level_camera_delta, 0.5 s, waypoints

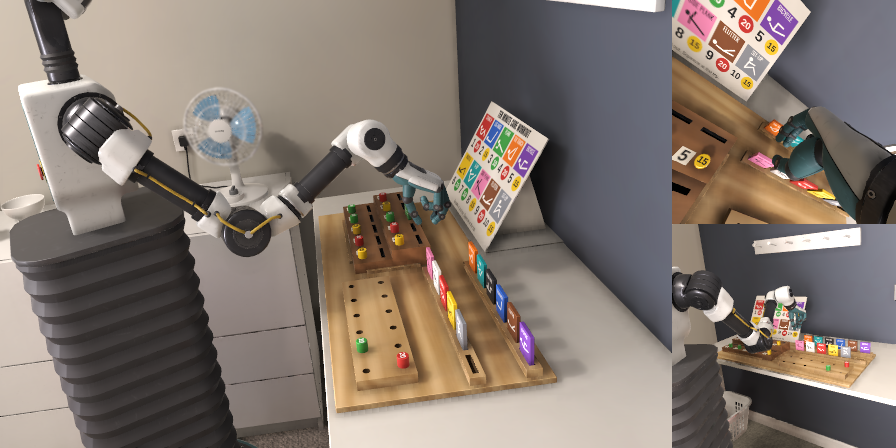R 133 516 1180, 1 100 0, 100 -1 6, 19, tips 15 30 124, 24 64 125, 7 64 125, -10 40 66, -21 39 60. Base. Camera 1574, -5 39 92, 99 12 0

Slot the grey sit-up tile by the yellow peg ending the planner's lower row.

R514506296500499501499t500500500i500500500m500500500r500500500l500500500 B500500500
